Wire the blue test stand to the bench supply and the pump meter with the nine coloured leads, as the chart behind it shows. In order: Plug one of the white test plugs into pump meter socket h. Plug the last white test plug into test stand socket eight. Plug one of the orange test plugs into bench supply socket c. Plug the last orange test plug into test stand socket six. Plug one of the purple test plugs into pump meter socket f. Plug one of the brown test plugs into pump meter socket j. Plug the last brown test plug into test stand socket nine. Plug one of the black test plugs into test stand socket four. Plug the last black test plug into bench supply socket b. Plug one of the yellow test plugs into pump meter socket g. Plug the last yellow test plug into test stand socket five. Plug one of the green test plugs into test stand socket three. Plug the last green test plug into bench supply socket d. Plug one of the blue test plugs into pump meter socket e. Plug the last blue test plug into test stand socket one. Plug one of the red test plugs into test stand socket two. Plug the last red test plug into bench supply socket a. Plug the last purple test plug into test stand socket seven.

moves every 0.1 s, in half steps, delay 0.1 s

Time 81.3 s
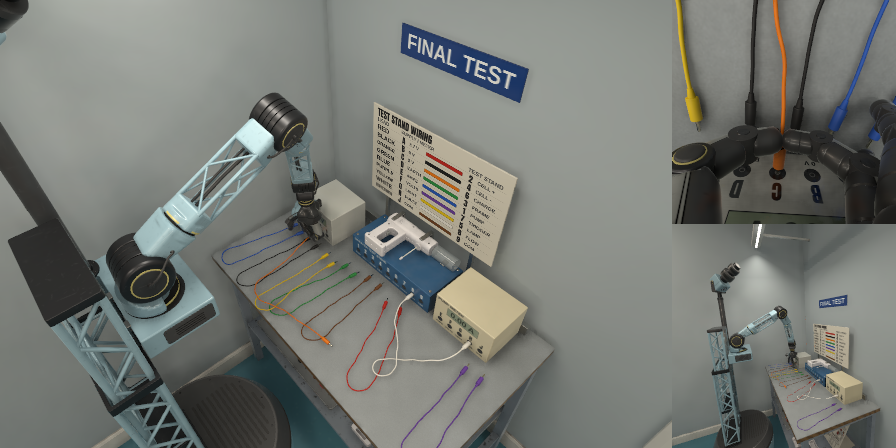C544 R463821571501600502435500576000t500487659i530595676m500507661r470595676e459655506

hold
R506498502500498498500
R508498504502496496500
R510496504504494494500
R510496506506494494500
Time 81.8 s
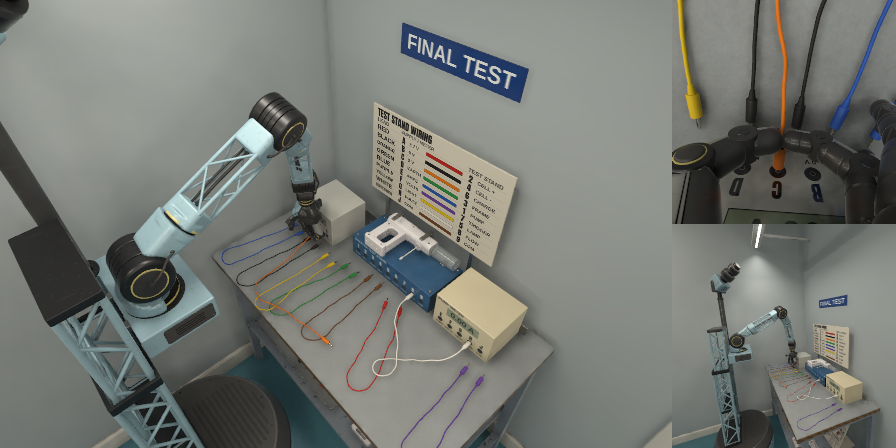C544 R464821571503600502433500574000t500487659i530595676m500507661r470595676e458655507

R512496508506494494500
R512498510506494494500
R514498510504494496500
R512498510
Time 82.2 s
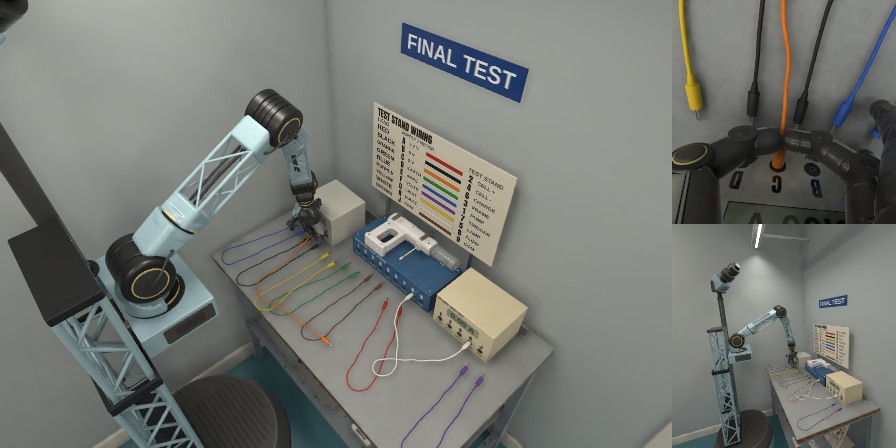C544 R465821572506600506430500572000t500487659i530595676m500508661r470595676e456653508

R514498510
R514498512
R514498510
hold
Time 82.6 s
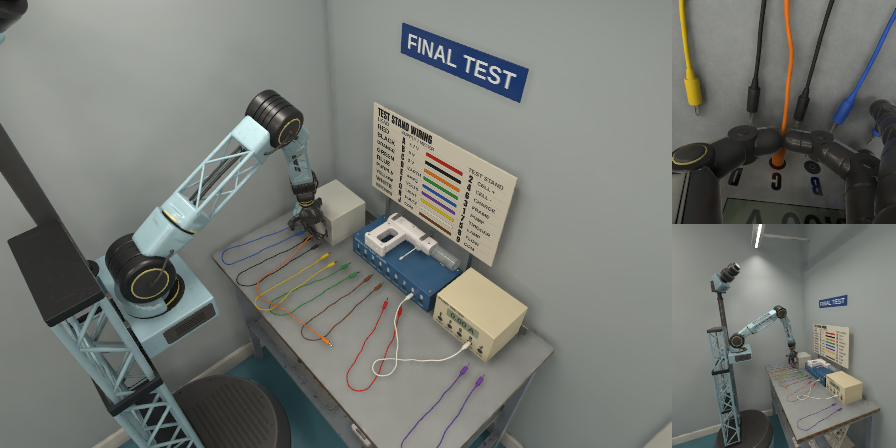C544 R466821572506600506429500571000t500487659i530595676m500508661r470595676e456653508

R500500500
hold
hold
hold
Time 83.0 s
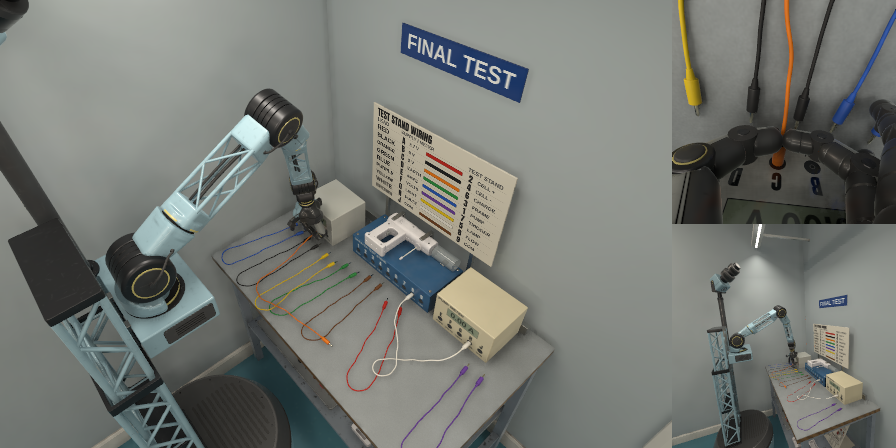C544 R466821572506600506429500571000t500487659i530595676m500508661r470595676e456653508

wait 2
R502498500t500506496i500501499m500491495r500502499
Rt500501497i500511494m500498497r500512494
R502498500t500494498i500524485m500508498r500521487
Rt500491499m500512499r500522486
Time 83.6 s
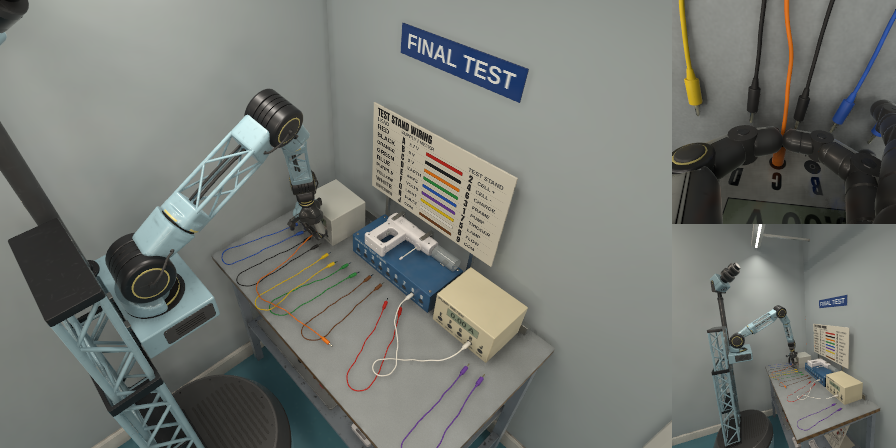C544 R466821572506600506429500571000t500486659i530597675m500508661r470598675e456653508

Rt500491500i500516489m500512501r500516489
Rt500493500i500509493m500507501r500511492
Rt500497500i500506495r500506495
Ri500504497
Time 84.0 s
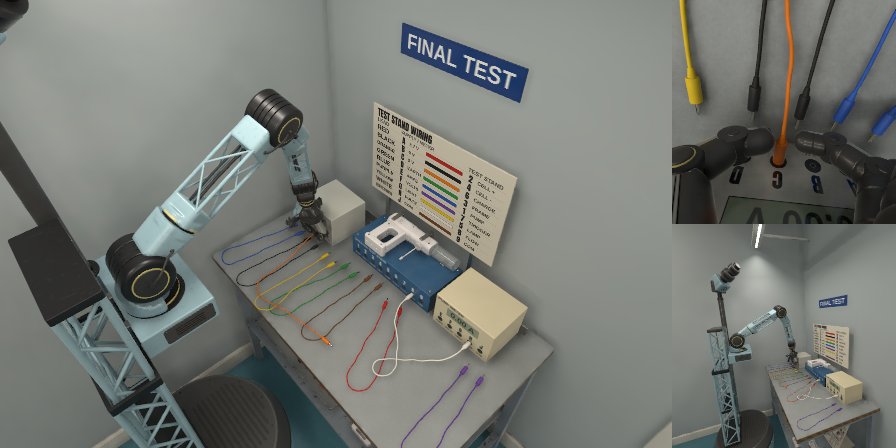C544 R466821572507600506429500571019t500478658i530621660m500520660r470621660e456653508

hold
Rt500501500r500501499
R500496498
R496484496
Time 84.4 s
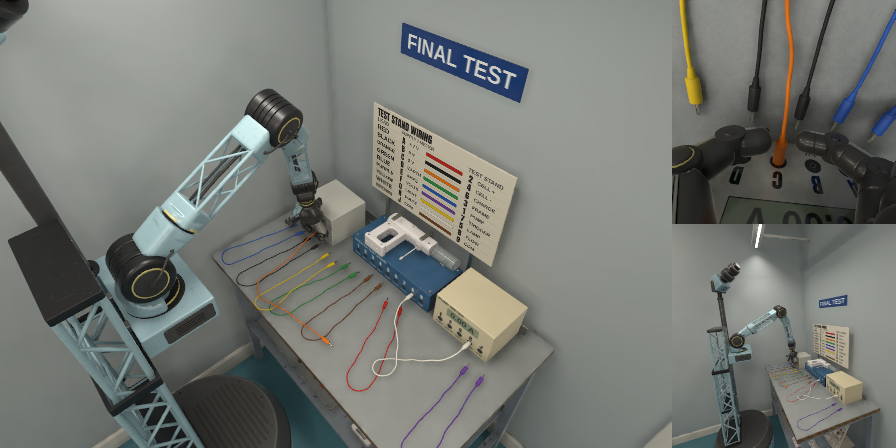C544 R466821572507600506429500571021t500477658i530625657m500521660r470624657e456653508

R494478496
hold
hold
Rm500499500
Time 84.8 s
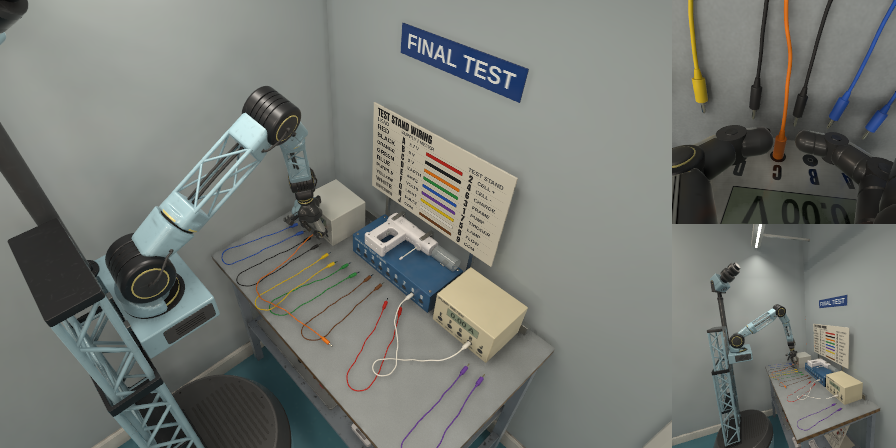C544 R465818572507600506429500571020t500477657i530625657m500521660r470625657e455650507

hold
R500492498
R500478498
R502460490
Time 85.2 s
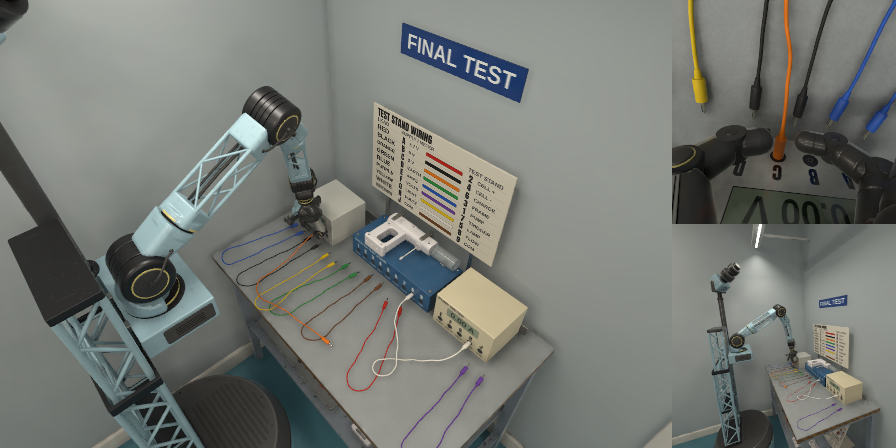C544 R466818572507600506429500571020t500477657i530625657m500520660r470625657e455650507

R503448470
R506448444
R507462414
R509478394
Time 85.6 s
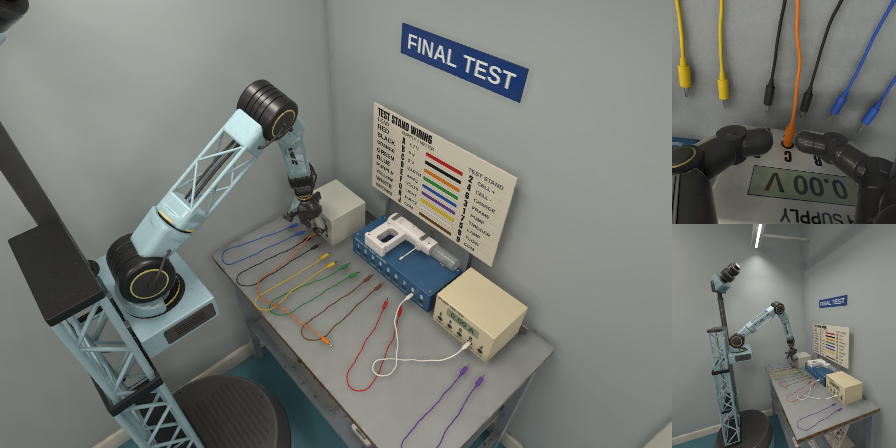C544 R466808566507600506429500571020t500477657i530625657m500520660r470625657e454642500

R510490384
R510496384500502500500
R510500384500506500500
R510502384498512500500
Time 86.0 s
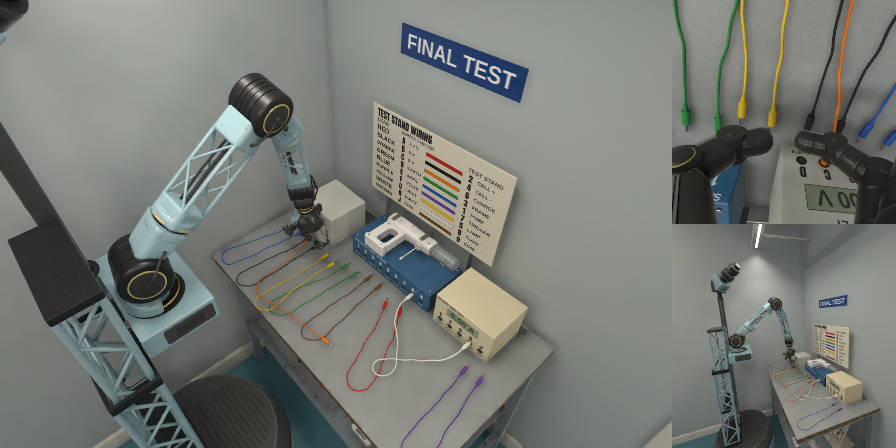C544 R468805543507600507430500571020t500477657i530625657m500520660r470625657e453632489

R510500384498522502500
R510500386498534502500
R510500386498546502500
R508500386498556502500
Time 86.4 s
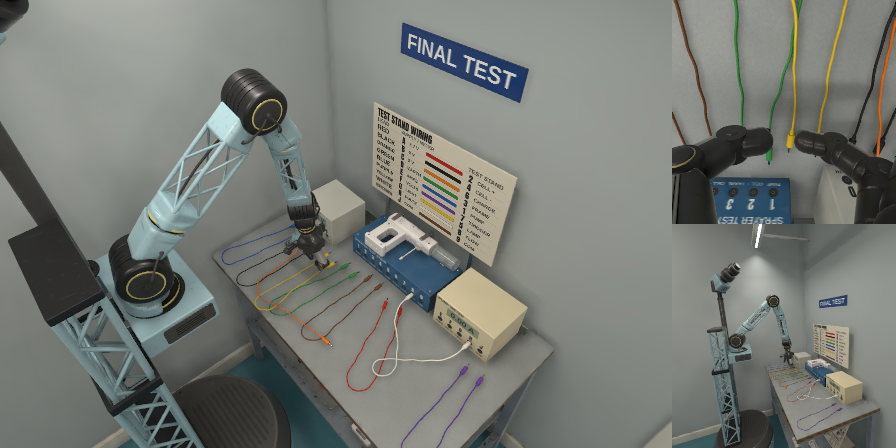C544 R471805519507600506441499581020t500477657i530625657m500520660r470625657e450627483

R510500386498568502500
R510500384498576504500
R512500386498578504500
R512500384498578504500
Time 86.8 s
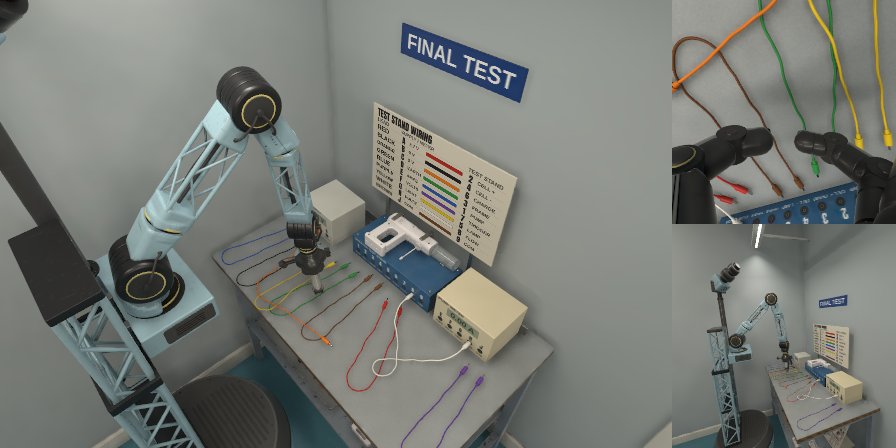C544 R473806495507600502484499599020t500477657i530625657m500520660r470625657e449623478

R510500386498578504500
R509500390498576504500
R509500402500568502500
R507500420500554502500
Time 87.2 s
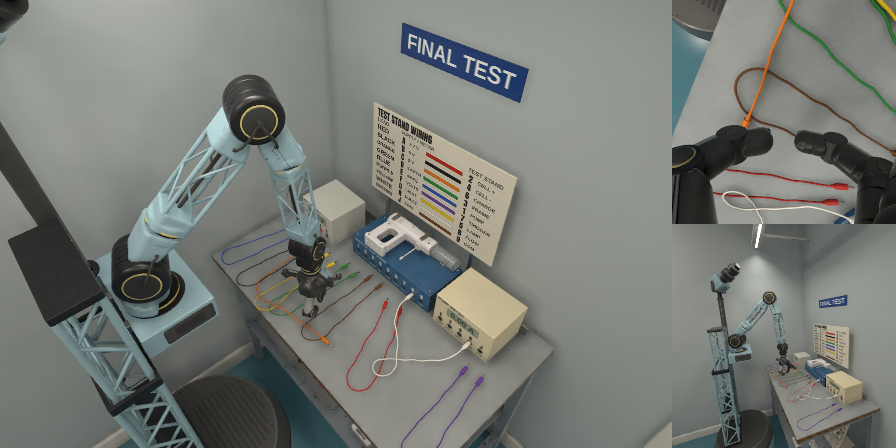C544 R475806472504600499539500592020t500477657i530625657m500520660r470625657e454623465

R504500446500536502500
R503500468500522500500
hold
hold
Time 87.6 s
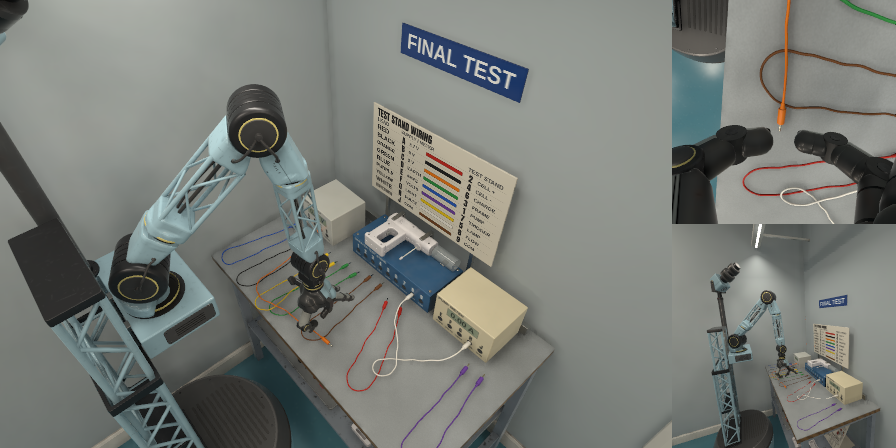C544 R477806459503600498564499577020t500477657i530625657m500520660r470625657e456622455

hold
hold
R500514502500502500500
R500534502
